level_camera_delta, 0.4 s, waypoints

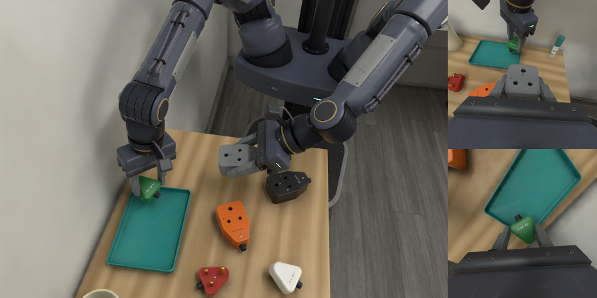R -166 648 456, -11 99 -9, -80 -14 -58, 52. L 23 589 476, -80 60 6, 8 0 100, 60. Camera 708, 0 76 65, 100 0 0

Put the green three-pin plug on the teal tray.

R498508496500500500490 L500500500500500500490
